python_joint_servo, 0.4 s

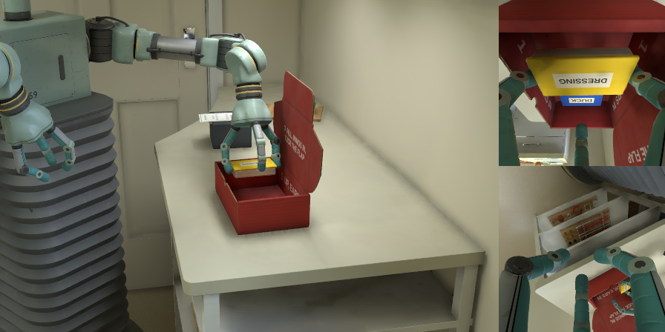R joints 86 59 -68 114 -103 105 112, 428 -217 169, -1 43 -90, -3 90 43, 35, tips 0 -26 146, 22 13 146, -22 12 146. L joints 81 41 -75 93 -130 94 106, 605 188 91, 30 -22 -93, 15 97 -19, 106, tips 0 66 146, 53 -32 146, -48 -28 147. Torso joints 339. Base. Camera 1481 -909 641, -59 72 -37, 78 63 0
right.servo_j([1.498, 1.037, -1.191, 1.993, -1.797, 1.829, 1.957])
right.gripper.move(0.035)
right.move_thumb(0.000, -0.026, 0.146)
right.move_index(0.022, 0.013, 0.146)
right.move_middle(-0.022, 0.012, 0.146)
left.servo_j([1.420, 0.717, -1.300, 1.628, -2.263, 1.639, 1.842])
left.gripper.move(0.106)
left.move_thumb(0.000, 0.066, 0.146)
left.move_index(0.053, -0.032, 0.146)
left.move_middle(-0.048, -0.028, 0.147)
torso.move(0.339)
base.move(0.000, 0.000, 0.000)

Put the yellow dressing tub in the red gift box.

right.move_index(0.022, 0.012, 0.147)
left.servo_j([1.317, 0.715, -1.303, 1.619, -2.302, 1.548, 1.868])
left.gripper.move(0.090)
left.move_thumb(0.000, 0.063, 0.147)
left.move_index(0.049, -0.028, 0.147)
